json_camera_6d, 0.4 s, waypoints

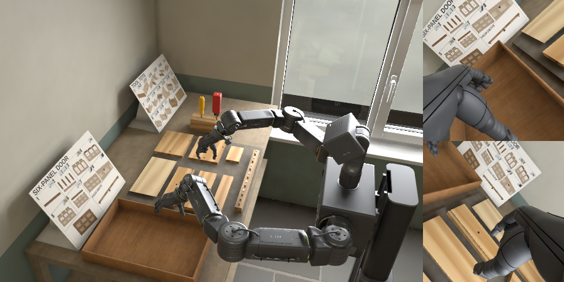R -24 67 1794, -3 81 59, -100 -4 1, 34, tips 13 5 105, 13 66 105, 5 36 63, -8 34 56, -18 32 50. L -156 271 1636, -2 80 59, 96 18 -21, 81, tips 12 10 103, 18 -89 104, 4 -90 106, -10 -90 103, -24 -88 86. Base. Camera 2134, 2 -81 -58
{"right": {"position": [-0.024, 0.067, 1.794], "rotation": [-0.031, 0.587, -0.809, -0.999, -0.040, 0.008], "gripper": 0.034, "thumb": [0.013, 0.005, 0.105], "index": [0.013, 0.066, 0.105], "middle": [0.005, 0.036, 0.063], "ring": [-0.008, 0.034, 0.056], "little": [-0.018, 0.032, 0.050]}, "left": {"position": [-0.156, 0.271, 1.636], "rotation": [0.273, -0.566, 0.778, 0.962, 0.179, -0.208], "gripper": 0.081, "thumb": [0.012, 0.010, 0.103], "index": [0.018, -0.089, 0.104], "middle": [0.004, -0.090, 0.106], "ring": [-0.010, -0.090, 0.103], "little": [-0.024, -0.088, 0.086]}, "base": [0.000, 0.000, 0.000]}

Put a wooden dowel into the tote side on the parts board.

{"right": {"position": [0.072, 0.113, 1.827], "rotation": [-0.167, 0.579, -0.798, -0.986, -0.112, 0.125], "gripper": 0.013, "thumb": [0.013, 0.021, 0.104], "index": [0.013, 0.057, 0.106], "middle": [0.005, 0.036, 0.063], "ring": [-0.008, 0.034, 0.056], "little": [-0.018, 0.033, 0.050]}, "left": {"position": [-0.156, 0.271, 1.636], "rotation": [0.273, -0.566, 0.778, 0.962, 0.179, -0.207], "gripper": 0.081, "thumb": [0.012, 0.010, 0.104], "index": [0.018, -0.089, 0.104], "middle": [0.004, -0.090, 0.106], "ring": [-0.010, -0.090, 0.103], "little": [-0.024, -0.088, 0.086]}, "base": [0.000, 0.000, 0.001]}
